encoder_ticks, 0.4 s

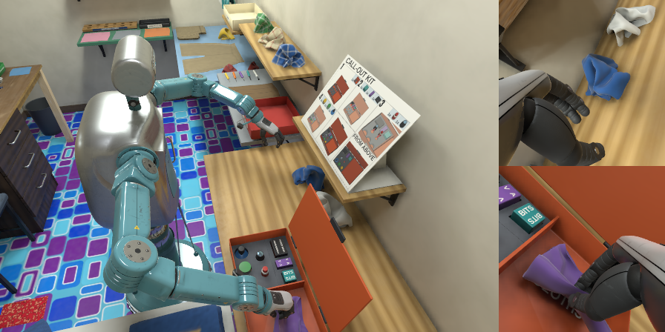R joints 43 98 -67 93 103 -24 -11, 402 -579 74, -4 0 -100, 100 0 -4, 0, tips 14 41 123, 17 56 125, 4 55 124. L joints 79 42 -81 96 53 -48 25, 597 144 127, 17 0 -99, -80 58 -14, 40, tips 15 -20 124, 21 -75 125, 4 -75 125. Torso joints 297. Base. Camera 234 -949 1012, 17 73 -66, 97 -23 0
2541,3160,1287,3100,3221,1771,1925,0,14,41,123,17,56,125,4,55,124,2949,2528,1127,3141,2655,1507,2332,40,15,-20,124,21,-75,125,4,-75,125,297,0,0,2048

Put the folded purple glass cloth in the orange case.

2522,3133,1301,3079,3165,1686,1965,0,18,65,112,20,39,118,4,48,121,2949,2528,1127,3141,2655,1507,2332,40,15,-19,124,21,-75,125,4,-75,125,297,0,0,2048
